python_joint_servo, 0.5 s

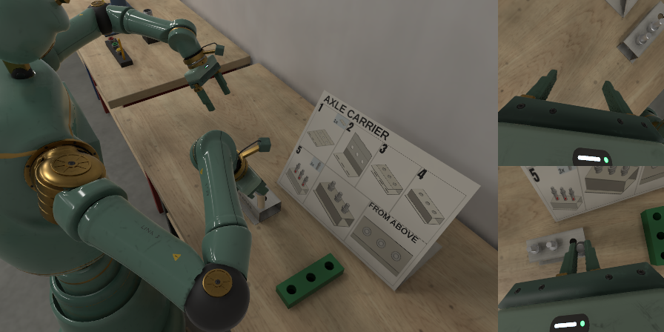R joints 81 74 -76 141 -156 96 41, 447 -287 137, 54 -2 -84, -3 -100 0, 15. L joints 102 37 -92 102 -111 71 -15, 546 72 153, 24 -41 -88, -87 -49 -1, 86. Torso joints 277. Base. Camera 116 -740 785, 39 58 -71, 82 -57 -2
right.servo_j([1.419, 1.294, -1.318, 2.462, -2.716, 1.673, 0.721])
right.gripper.move(0.015)
left.servo_j([1.773, 0.649, -1.606, 1.785, -1.941, 1.238, -0.258])
left.gripper.move(0.086)
torso.move(0.277)
base.move(0.000, 0.000, 0.000)

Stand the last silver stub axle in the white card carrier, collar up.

right.servo_j([1.445, 1.149, -1.338, 2.382, -2.772, 1.763, 0.722])
right.gripper.move(0.000)
left.servo_j([1.773, 0.649, -1.606, 1.786, -1.942, 1.238, -0.257])
